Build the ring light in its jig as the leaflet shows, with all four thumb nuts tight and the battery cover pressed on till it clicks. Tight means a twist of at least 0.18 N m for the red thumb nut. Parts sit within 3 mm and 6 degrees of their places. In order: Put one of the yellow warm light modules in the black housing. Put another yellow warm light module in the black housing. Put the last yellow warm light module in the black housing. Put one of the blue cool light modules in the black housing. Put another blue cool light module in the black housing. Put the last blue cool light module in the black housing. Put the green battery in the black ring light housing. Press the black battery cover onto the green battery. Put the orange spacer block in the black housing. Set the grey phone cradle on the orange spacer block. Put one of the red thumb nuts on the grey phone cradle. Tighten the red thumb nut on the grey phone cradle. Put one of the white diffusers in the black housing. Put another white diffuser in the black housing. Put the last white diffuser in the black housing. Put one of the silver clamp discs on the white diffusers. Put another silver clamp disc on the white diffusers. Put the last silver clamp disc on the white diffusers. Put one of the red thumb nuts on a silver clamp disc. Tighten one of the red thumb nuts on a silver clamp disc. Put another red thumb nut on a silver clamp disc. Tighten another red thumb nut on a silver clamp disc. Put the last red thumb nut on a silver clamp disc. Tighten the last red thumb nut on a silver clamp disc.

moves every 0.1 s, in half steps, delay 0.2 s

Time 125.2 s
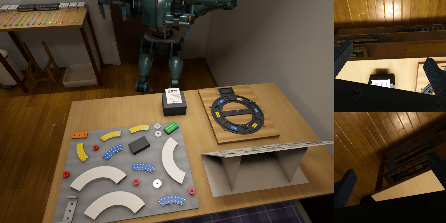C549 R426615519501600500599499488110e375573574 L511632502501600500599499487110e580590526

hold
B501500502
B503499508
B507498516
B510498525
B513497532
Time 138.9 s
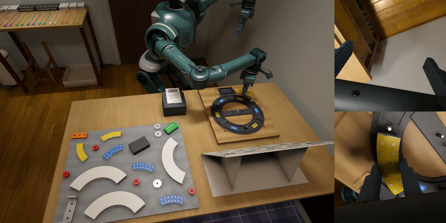C549 R605676441503600493463495407029e534632415 L608632527500600501544499590110e606590600

R499534502
R500524500
R500516500498500499500
R499508502
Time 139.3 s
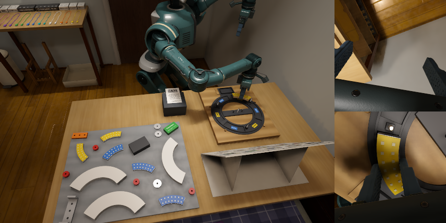C549 R604685441503600491463493407029e534635415 L608632527500600501544499590110e606590600

R500504504
R499502502506498499500
R497504501513496498500
R497506501513498501500
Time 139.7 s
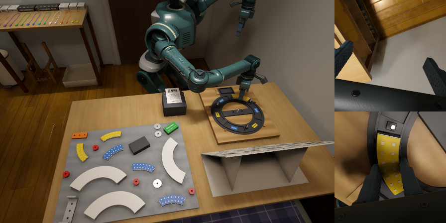C549 R604687441504600491463493407029e534636415 L608632527500600501544499590110e606590600

R498506499510500504500
R501506498508500505500
R501506498506502506500
hold
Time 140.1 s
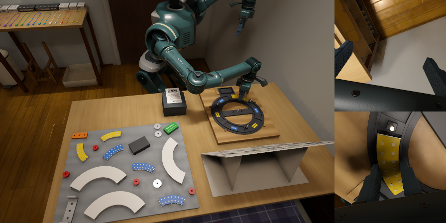C549 R604688441502600500464501407029e532638414 L608632527500600501544499590110e606590600

hold
R500500500
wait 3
R500500500500500500521
hold
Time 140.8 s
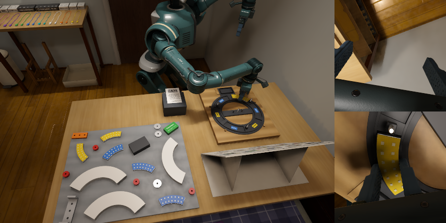C549 R604688441500600502464502407029e533638415 L608632527500600501544499590110e606590600

hold
hold
hold
hold
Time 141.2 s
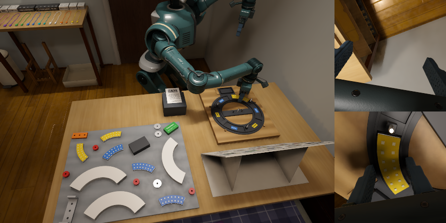C549 R604688441500600502464502407050e533638415 L608632527500600501544499590110e606590600

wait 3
R501496498
R501486498
R500462500
R500436500
R492426497
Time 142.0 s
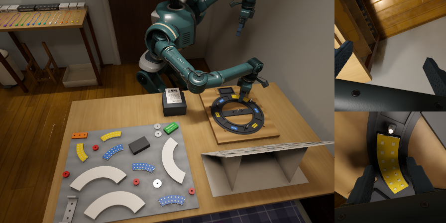C549 R604686441500600502464502407050e533637415 L608632527500600501544499590110e606590600

R481430493498502499500
R456452480498506499500
R428478467499508497500
R405494460499508497500
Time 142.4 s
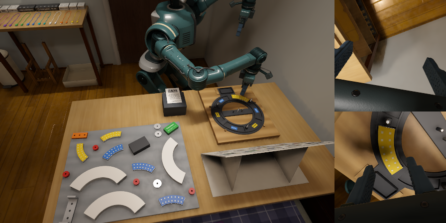C549 R602672440501600501463501407050e532631413 L608632527500600501544499590110e606590600

R392500454498510499500
R385500450498512499500
R381502449499512497500
R384500449499512497500
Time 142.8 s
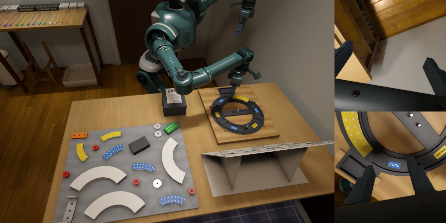C549 R583668432504600499457501410050e513630404 L608632527500600501544499590110e606590600

R384500449498512499500
R385500450498512499500
R386500453498512499500
R382500450498512499500
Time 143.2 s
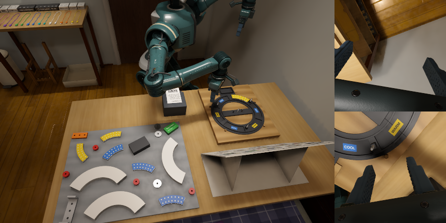C549 R557668420506600497449501414050e482629401 L608632527500600501544499590110e606590600

R382500450499510497500
R385500450499510497500
R385500450497512498500e393480577
R385500450497512498500
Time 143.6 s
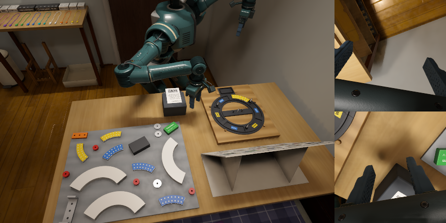C549 R531668408508600495441501419050e452622410 L608632527500600501544499590110e606590600

R384500451497512498500
R384500451498512499500
R385498450498512499500
R385498450497512498500e457502570
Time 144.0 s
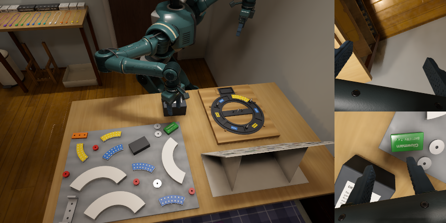C549 R506668397510599492434500425050e430618428 L608632527500600501544499590110e606590600

R387500451497512498500e469506558
R385500450497512498500e478504547
R387500451497512498500e483504539
R385500450497512498500e488508528
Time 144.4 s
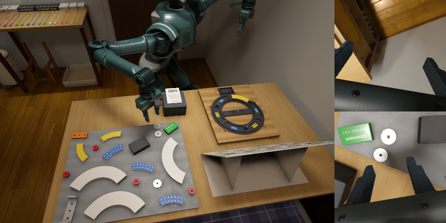C549 R480668385511599489428500431050e420617444 L608632527500600501544499590110e606590600

R385500450498512499500e492510516
R385500450498512499500e498506503
R387500451496512500500e501504494
R387500451496510500500e505506484
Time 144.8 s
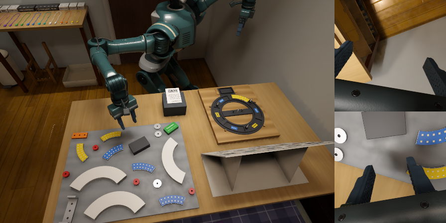C549 R454667374512598486422500438050e417619450 L608632527500600501544499590110e606590600

R388500449496510500500e510508473
R389504447496512500500e516506463
R391508448496512500500e523506448
R403522456497508501500e529510442
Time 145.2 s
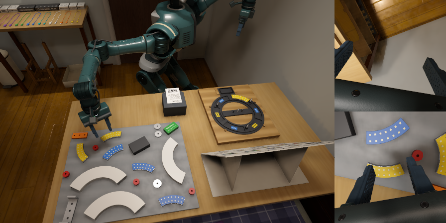C549 R428667363512598483417500445050e418621447 L608632527500600501544499590110e606590600

R420538462497504501500e534518438
R449536473497502501500
R476524485
R491512492
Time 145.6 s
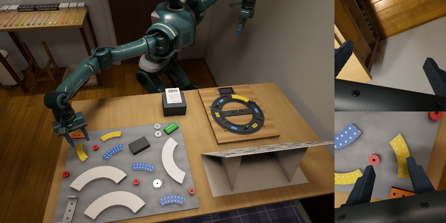C549 R407672353512597480413500450050e424623435 L608632527500600501544499590110e606590600

hold
R501500498
hold
R500500500500502500494
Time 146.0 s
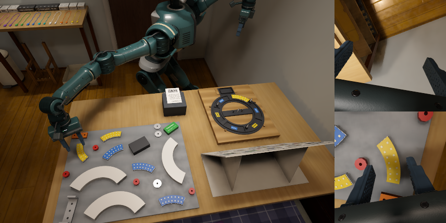C549 R403676351512597479413500450050e427625432 L608632527500600501544499590110e606590600

R500506500
R500512500
R499528502500498500500
R497544505500496500500
